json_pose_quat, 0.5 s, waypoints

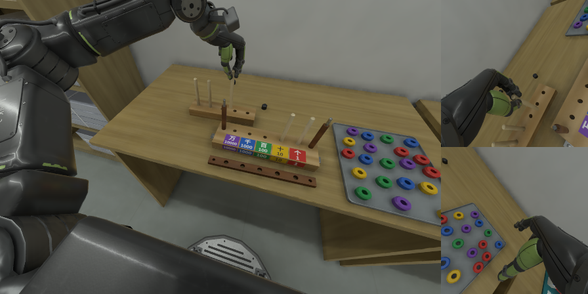R 537 -501 1014, 1 0 -100, 94 35 1, 96, tips 15 -12 123, 23 106 124, 6 106 125, -10 40 66, -21 39 60. L 557 123 989, 8 -5 -100, -86 51 -9, 2, tips 16 -39 124, 24 -56 125, 6 -57 125, -10 -41 57, -21 -40 52. Base. Camera 94 21 1224, 60 18 -78, 29 -96 0
{"right": {"position": [0.537, -0.501, 1.014], "rotation": [0.006, 0.571, 0.821, 0.005], "gripper": 0.096, "thumb": [0.015, -0.012, 0.123], "index": [0.023, 0.106, 0.124], "middle": [0.006, 0.106, 0.125], "ring": [-0.010, 0.040, 0.066], "little": [-0.021, 0.039, 0.060]}, "left": {"position": [0.557, 0.123, 0.989], "rotation": [0.024, -0.496, 0.867, -0.041], "gripper": 0.002, "thumb": [0.016, -0.039, 0.124], "index": [0.024, -0.056, 0.125], "middle": [0.006, -0.057, 0.125], "ring": [-0.010, -0.041, 0.057], "little": [-0.021, -0.040, 0.052]}, "base": [0.000, 0.000, 0.000]}

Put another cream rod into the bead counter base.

{"right": {"position": [0.538, -0.501, 1.013], "middle": [0.005, 0.106, 0.125], "ring": [-0.010, 0.040, 0.067]}, "left": {"position": [0.500, 0.024, 0.981], "rotation": [0.021, -0.469, 0.882, -0.043], "gripper": 0.000, "thumb": [0.016, -0.050, 0.120], "index": [0.022, -0.050, 0.123], "middle": [0.006, -0.050, 0.122], "ring": [-0.010, -0.042, 0.056], "little": [-0.021, -0.041, 0.051]}}
